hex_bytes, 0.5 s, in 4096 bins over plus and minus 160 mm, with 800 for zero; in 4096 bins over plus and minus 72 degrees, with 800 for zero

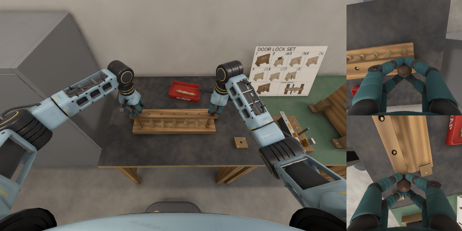R 191 546 407, -1 100 0, 30 0 96, 4, tips 19 -10 130, 19 10 130, -19 7 129, -19 -5 130. L -180 548 404, 0 100 0, -99 0 13, 0, tips 20 7 129, 19 -8 130, -19 -7 130, -19 8 130. Base. Head 0 55. Camera 732, 0 82 57, 100 0 0

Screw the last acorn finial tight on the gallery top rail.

7FE8007F67F87FBE6FFFF8008008008008008008008008008008008007FB80080D7FE801E79FFF800800800800800800800800800800800800800800800800800
